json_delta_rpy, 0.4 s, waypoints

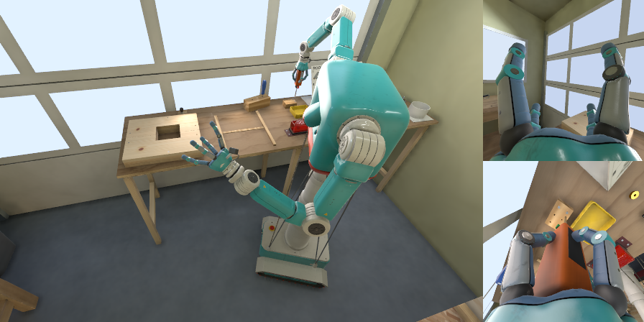R 158 -733 213, 4 -1 -100, -25 97 -2, 35, tips 0 -24 121, 25 0 121, 0 25 121, -23 0 122. L 516 279 419, 83 -24 51, -55 -52 65, 126, tips 0 73 123, 73 0 123, 0 -73 123, -73 0 123. Base. Camera 281 831 910, 11 -70 -70, -98 -19 3

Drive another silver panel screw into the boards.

{"right": {"position": {"x": -0.8, "y": -0.6, "z": -8.7}, "rotation": {"roll": -0.2, "pitch": 0.0, "yaw": 0.0}, "grip": 0.16, "thumb": {"thumb_x": 0.0, "thumb_y": 30.0, "thumb_z": -19.6}, "index": {"index_x": -42.0, "index_y": 0.0, "index_z": -33.0}, "middle": {"middle_x": 1.0, "middle_y": -42.0, "middle_z": -32.0}, "ring": {"ring_x": 40.0, "ring_y": 0.0, "ring_z": -31.5}}, "left": {"position": {"x": -0.7, "y": 0.5, "z": 0.2}, "rotation": {"roll": -0.1, "pitch": 0.0, "yaw": 0.0}}, "base": {"forward": 0.4, "left": 0.0, "turn_left": 0.0}}
